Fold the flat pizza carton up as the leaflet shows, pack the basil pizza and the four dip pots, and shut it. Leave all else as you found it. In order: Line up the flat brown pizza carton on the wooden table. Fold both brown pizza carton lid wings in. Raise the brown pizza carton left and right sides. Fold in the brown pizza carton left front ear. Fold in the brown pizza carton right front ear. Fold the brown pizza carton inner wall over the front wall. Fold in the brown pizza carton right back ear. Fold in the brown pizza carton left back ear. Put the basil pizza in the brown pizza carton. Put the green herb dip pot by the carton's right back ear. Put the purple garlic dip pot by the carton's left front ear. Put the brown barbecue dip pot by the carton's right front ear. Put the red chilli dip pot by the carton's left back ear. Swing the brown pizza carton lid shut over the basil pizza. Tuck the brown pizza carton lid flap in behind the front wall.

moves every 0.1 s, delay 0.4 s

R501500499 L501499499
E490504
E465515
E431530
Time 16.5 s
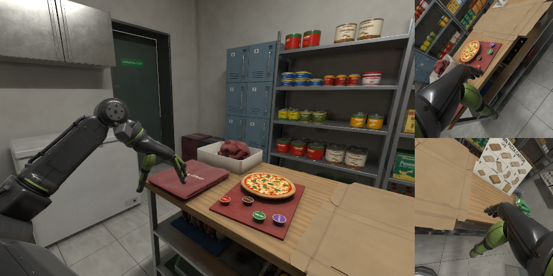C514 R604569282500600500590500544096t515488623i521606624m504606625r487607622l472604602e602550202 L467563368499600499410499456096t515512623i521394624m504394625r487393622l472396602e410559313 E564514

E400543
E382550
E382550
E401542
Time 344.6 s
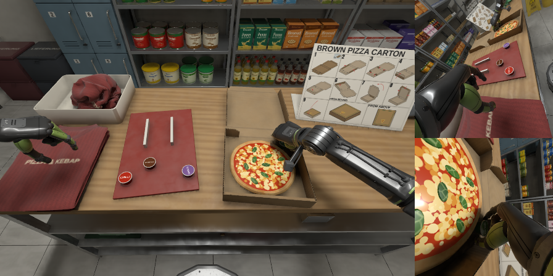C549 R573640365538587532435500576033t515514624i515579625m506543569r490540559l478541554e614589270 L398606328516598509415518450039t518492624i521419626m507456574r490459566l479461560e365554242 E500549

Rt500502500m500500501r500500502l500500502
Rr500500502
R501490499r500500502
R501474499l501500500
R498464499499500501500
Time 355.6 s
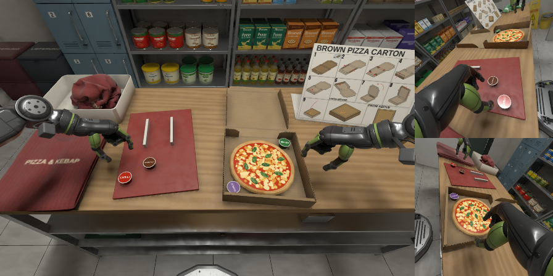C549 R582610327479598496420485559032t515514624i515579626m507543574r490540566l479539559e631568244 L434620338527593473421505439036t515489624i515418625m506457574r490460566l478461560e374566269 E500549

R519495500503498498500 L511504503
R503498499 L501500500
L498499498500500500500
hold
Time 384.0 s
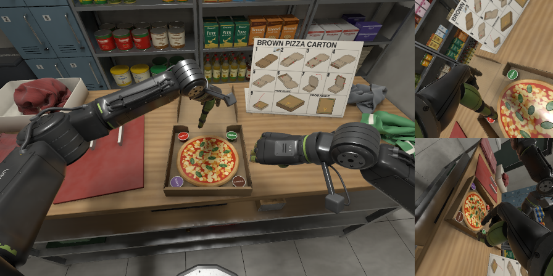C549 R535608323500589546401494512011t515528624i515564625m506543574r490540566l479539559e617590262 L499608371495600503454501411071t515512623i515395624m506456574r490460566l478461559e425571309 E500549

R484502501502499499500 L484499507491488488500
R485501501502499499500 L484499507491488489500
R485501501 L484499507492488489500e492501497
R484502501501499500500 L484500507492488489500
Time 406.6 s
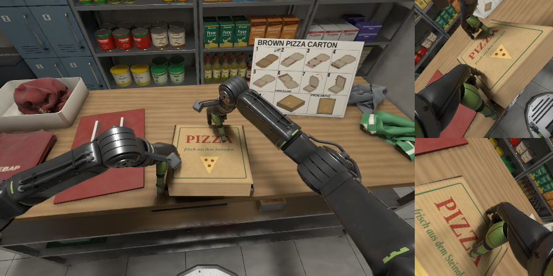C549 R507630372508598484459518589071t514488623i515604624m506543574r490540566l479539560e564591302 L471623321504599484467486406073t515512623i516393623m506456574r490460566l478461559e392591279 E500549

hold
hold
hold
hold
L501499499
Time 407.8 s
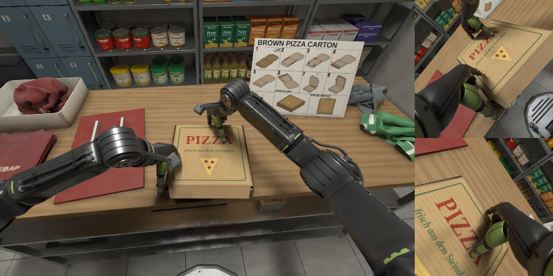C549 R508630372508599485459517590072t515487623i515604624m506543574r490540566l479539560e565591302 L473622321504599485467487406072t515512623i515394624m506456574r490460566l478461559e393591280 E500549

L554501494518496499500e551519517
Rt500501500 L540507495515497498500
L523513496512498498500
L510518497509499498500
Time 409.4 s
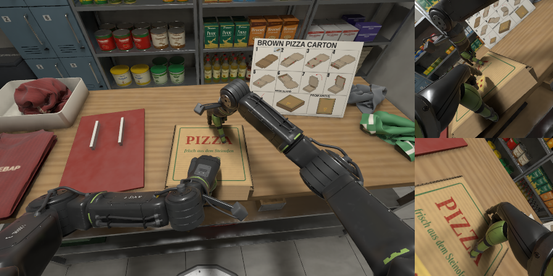C549 R507630372507599485459517590071t515488622i515604624m506543574r490540566l479539560e565592302 L503627321508595530475531408074t515515622i515394624m506456574r490460566l478461559e417606286 E500549

L500494486499500500500t500501500
L500502484t499503499
L500510488502500500500
L500515494503500499500
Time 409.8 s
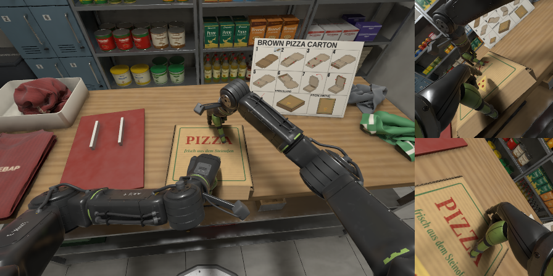C549 R507630372507599485459517590071t515488622i515604624m506543574r490540566l479539560e565591302 L502623318507596527475528407069t516509624i515394624m506456574r490460566l478461559e419604288 E500549

L499513498
L499505499501500500500
hold
Rt500498499
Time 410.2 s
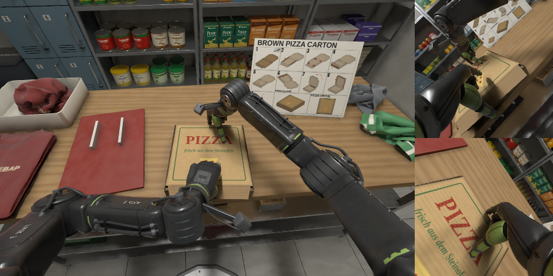C549 R507630372507599485459517590071t515488623i515604624m506543574r490540566l479539560e565592302 L502627314508595529475530408072t515512623i515394624m506456574r490460566l478461559e418607285 E500549

Rt500497498
R500499498t499496498 L500499502502500500500
R500498498500500500500t500498499 L500498506504500499500
R500498499498500499500 L500500509505500499500
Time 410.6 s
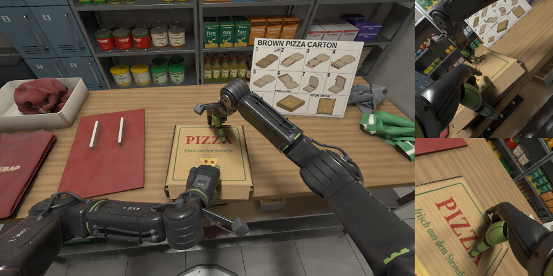C549 R507630372507599485459517590071t515488622i515604624m506543574r490540566l479539560e565591302 L502628314508595530475531408072t515512623i515394624m506456574r490460566l478461559e418608284 E500549

R500497500497500499500 L500502509505500499500
R500497500496500498500 L499502509505500498500
R500496501494500497500t500501501 L499500509505500498500e493496501
R499495501493500497500t500503502 L499498509506500499500
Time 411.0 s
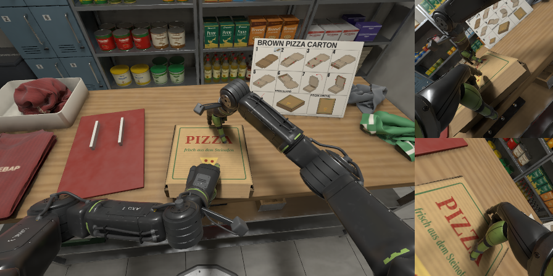C549 R507630372508598484459518589075t515484621i515604624m506543574r490540566l479539560e564591302 L502628316509594534475535410072t515512623i515394624m506456574r490460566l478461559e417607284 E500549

R498495501493500497500t500503502 L499494509506500499500t500496501
R499496500493500497500 L499492508505500499500t499494502
R499496499494500497500i502496502 L499489507504500499500t499492503
R499497498496499498500i502494502 L500489507t498491503
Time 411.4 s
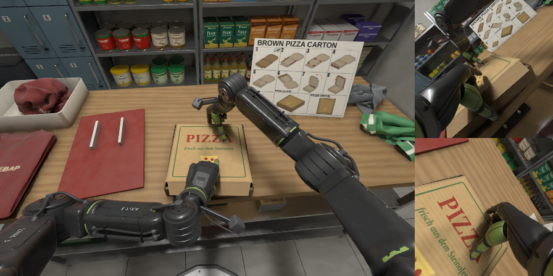C549 R508629372511596476460527588075t515486622i514608623m506543574r490540566l479539560e560587305 L502628320511591541476542413076t516517621i515394624m506456574r490460566l478461559e415606284 E500549

R499498498497499499500i503493503 L500489508t498489504
Ri503489505 L500489509499500500500t497487504
R499498497499499500500i503486506 L500490510498500500500t497486504
Ri504483507 L500494512498500501500t497486504
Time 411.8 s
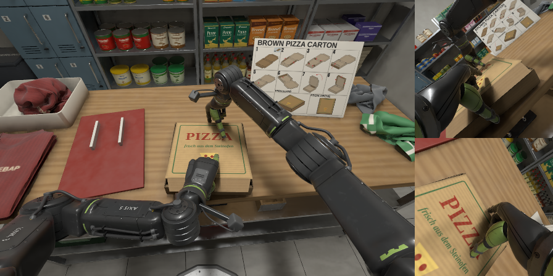C549 R508627373515593468462536585075t515488623i514613620m506543574r490540566l479539560e555582307 L502625322512589545476546415078t517519621i515394624m506456574r490460566l478461559e415606284 E500549

Ri504481507 L500497515498500501500t497486504
Ri504480507 L500500516497500501500t497488503
R498499494i505476509 L499502517496499501500
Ri505471511 L498502514497499501500t496485504
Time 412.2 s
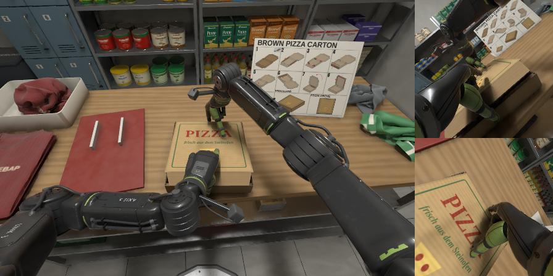C549 R507627373515593466463537585076t515488623i514614620m506543574r490540566l479539560e554581308 L502622325512590542476544413074t516514622i515394624m506456574r490460566l478461559e415604287 E500549

Ri506467512 L498501511m500500502e498493505
Ri507463513 Lt496483504
Ri507461513 Lt495481505m500500503
hold
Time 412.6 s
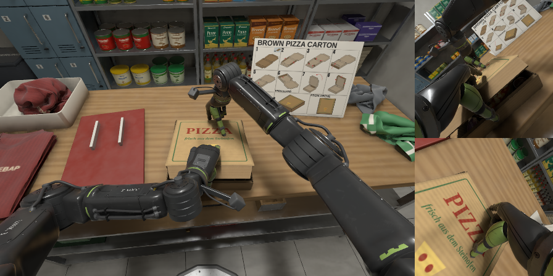C549 R508627374515593467464537586079t515488623i512620616m506543574r490540566l479539560e553581308 L503622328511592538476539411076t517517621i515394624m506456572r490460566l478461559e416602288 E500549

R498501495i508461512 L498501506t494485504m499501504
R499501500 L498501501t494486503
R499500504 L498501497t494486503
R500500505i506467508 L499500495499500501500t495487503m500500502
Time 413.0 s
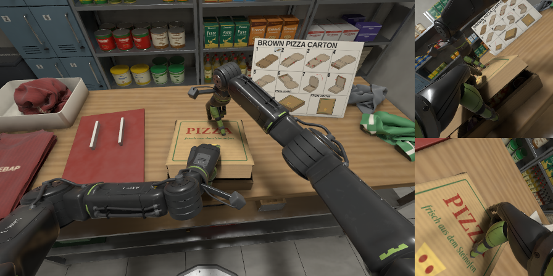C549 R508627375515593467464536586078t515488623i512618617m506543574r490540566l479539560e553581308 L503622328511592538476540411076t516516622i515394624m506456572r490460566l478461559e416602289 E500549

R500500504 L500498490498500501500t496492501
R500500502i503479504 L500497485497501501500t498495501
R501500500502499501500i501487502e503497503 L501497486495501502500t499498500
R501500498505499502500i499496500e515504501 L501496488494500502500
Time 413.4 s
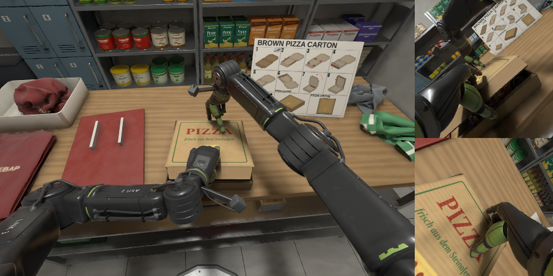C549 R508627378515593466463537585069t515488623i518600626m506543574r490540566l479539560e549577309 L503622326510592538476539411070t513510623i515394624m506457576r490460566l478461559e416603288 E500549

R502501497507499503500i499505499 L501496493495500501500t502502500m501500499
R502503496508500504500i498510499 L501497498496500501500t504505500m500500498
R502504496509500505500i498515497 L501498501497500501500t504505500
R502504496509500505500i497518496 L501498501497500501500
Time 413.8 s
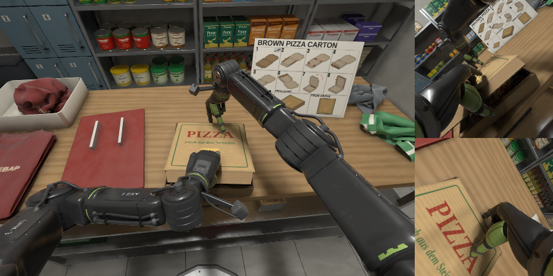C549 R508627379515594469462534586060t515488623i520583629m506543574r490540566l479539560e551576309 L503621320509594532475534409066t510507623i515394624m506457577r490460566l478461559e419603289 E500549

R502502497506500503500i497515496
R501502498i498511496 L500498500499500500500
L500499500
hold
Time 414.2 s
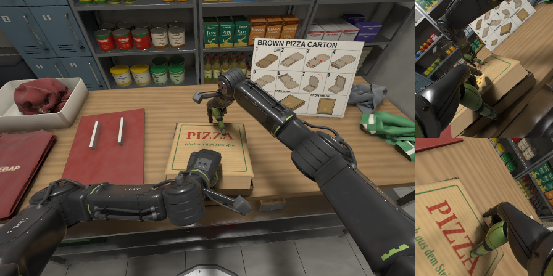C549 R508629379509598482460520589067t515487623i518594627m506543574r490540566l479539560e561584306 L503620320507596527475528408072t515513623i515394624m506457575r490460566l478461559e419603290 E500549

Lt500498501
Rt500502501
Lt500497501
Lt500496501
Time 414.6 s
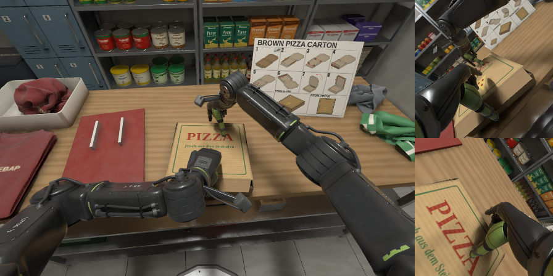C549 R508629379508598483459519589071t515487623i516601625m506543574r490540566l479539560e562585306 L503620320507596527475528407074t515514622i515394624m506457575r490460566l478461559e420602290 E500549

hold
L500496499500501501500t499496501
L499490499499502501500
L499489501498502501500
L500497506497501500500t500499500e497493505
R501498498500500500500t499501500 L501506507t500501500
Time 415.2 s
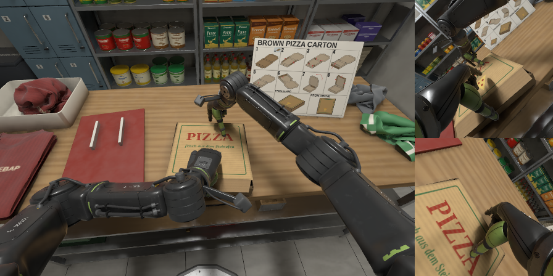C549 R508629379508598483459519589070t515488623i516601625m506543574r490540566l479539560e562585306 L503620320507596526475527407073t516513623i515394624m506457575r490460566l478461559e420602290 E500549

R500497495498500499500 L500512504t500502500
R500496493496501499500 L500514499
R500496491495501498500 L499513498501500500500
R501495491494501497500t500499500 L499511499502500500500
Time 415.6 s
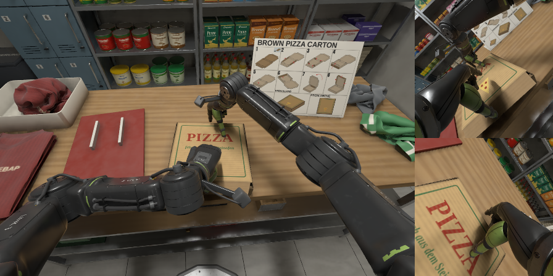C549 R508630379508598483459519589069t516488623i516601625m506543574r490540566l479539560e562585306 L502618322507597523473525407069t515510623i515394624m506457575r490460566l478461559e419600292 E500549

R500496492495501498500 L500510499503500500500
R500498495 L500508500504500499500t500501500
R500499497499500499500 L500504503505500498500
Ri500505498 L500502504506500498500
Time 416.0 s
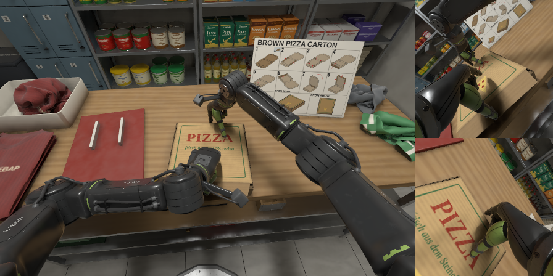C549 R508629375510597477461525589068t515489623i516601625m506543574r490540566l479539560e560583306 L502624322507597524473525407071t515512623i515394624m506457575r490460566l478461559e417602289 E500549

L499500504506500499500
Ri500505498 L499500503505500499500t500495502
Ri500505498
Ri500505498 Lt499491503
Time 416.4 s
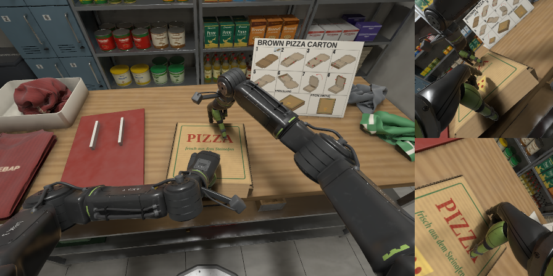C549 R508628374512596473462529588070t515488623i515603625m506543574r490540566l479539560e560583307 L502626324509595529473531409075t515516622i515394624m506457575r490460566l478461559e416604287 E500549

Lt499490503
Ri500503499 Lt499489504
Ri500501500 Lt499488504
hold
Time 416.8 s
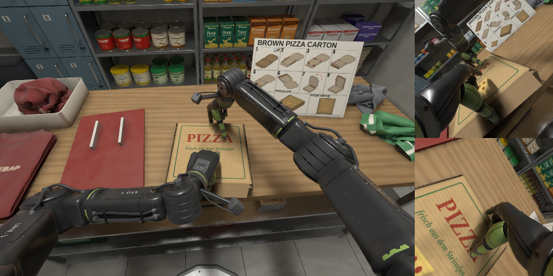C549 R508628374512596473462529588071t515488623i515605624m506543574r490540566l479539560e560583307 L502625325510594533473535410078t516518621i515394624m506457575r490460566l478461559e415604287 E500549

R500499500 Lt499488504
Ri500499500
Lt499489503
Lt499489503
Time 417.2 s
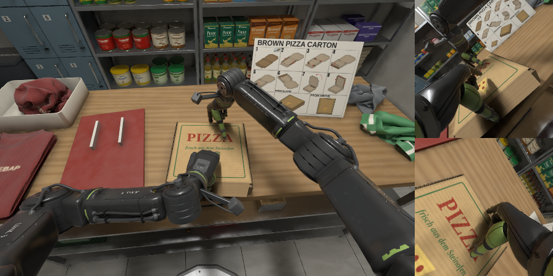C549 R508628374512596473462529588072t515488623i515607623m506543574r490540566l479539560e560583307 L502626325510594533473535410075t516516622i515394624m506457575r490460566l478461559e415604287 E500549

hold
hold
hold
Lt498491502
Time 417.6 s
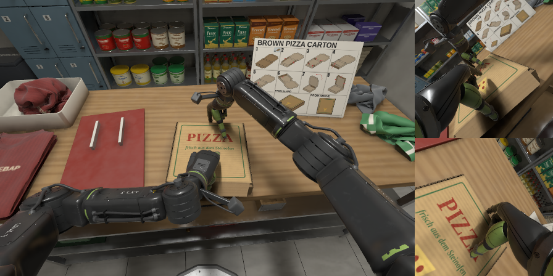C549 R508628374512596473462529588072t515488623i515606623m506543574r490540566l479539560e559583307 L502625325510594533473535410072t515513623i515394624m506457575r490460566l478461559e415604287 E500549

Lt499491502
Lt499491502
hold
Lt500492502
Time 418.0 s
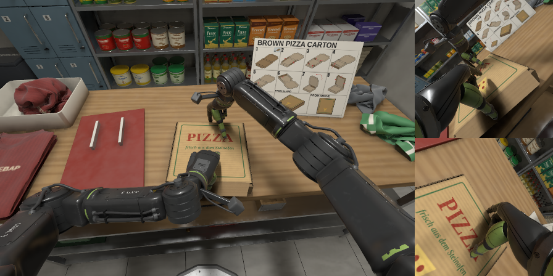C549 R508628374512596473462529588072t515488623i515606623m506543574r490540566l479539560e559583307 L502625325510594533473534410071t515512623i515394624m506457575r490460566l478461559e415604287 E500549

Ri501499500
Ri501498500
Ri501497501
R500500499502500501500i501496502 Lt500492502
R500501499505500502500i500494502 L499501501
R501502498506500503500i500492502 Lt500493502
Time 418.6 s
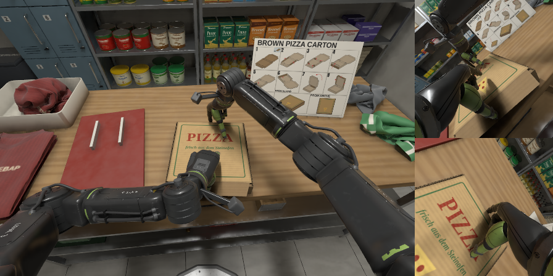C549 R508628374512596473462529588072t515488623i515606623m506543574r490540566l479539560e559583307 L502625325510594533473534410071t515511623i515394624m506457575r490460566l478461559e416604287 E500549

R501503498506499503500i500492502 L500500500502499500500
R501502498506499503500i501492502 L500498499501499500500
R501502498505500503500i501492502 L500496496499500501500
R500501498503500502500i501492502 L500495491496500502500
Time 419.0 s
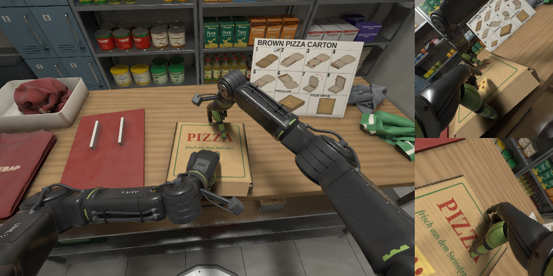C549 R508629375510597479462523589071t515488623i515603624m506543574r490540566l479539560e562585306 L502625324510594533473535410071t515512623i515394624m506457575r490460566l478461559e415604287 E500549

Ri501492502 L500497485494500502500t500496501e505498504
Ri501493502 L501503484493500502500t500502499
Rt501501500 L501509489494500502500t500506498
Ri500494501 L501509495496500501500t500506498
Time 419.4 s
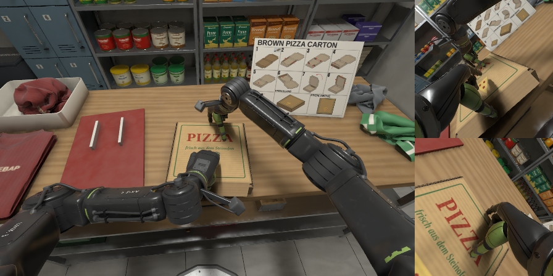C549 R508630375506599486460515591069t515488623i516599625m506543574r490540566l479539560e566588303 L502624322508595530473531409066t515506625i515394624m506457575r490460566l478461559e417604287 E500549

L500504498
Ri500495501 Lt500502500
Ri500498500
hold
